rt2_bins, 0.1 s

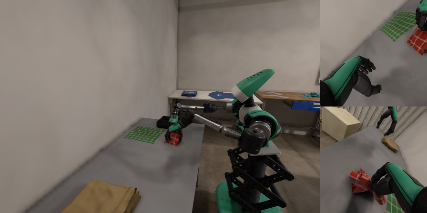R 627 -6 90, 1 9 -100, 12 99 9, 0, tips 15 43 122, 18 57 125, 4 57 125, -13 50 122, -27 53 109. L 584 298 172, 0 0 -100, -99 15 0, 50, tips 15 -14 124, 21 -79 125, 4 -79 125, -13 -79 121, -27 -82 110. Base. Camera 447 1224 681, 23 -93 -29, -97 -24 -1

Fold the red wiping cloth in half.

0 127 122 123 131 129 128 255 128 128 128 128 128 128 128 128 128 128 128 128 128 128 128 128 128 128 128 128 128 121 128 128 128 128 128 128 128 128 128 128 128 128 128 128 128 128 128 128
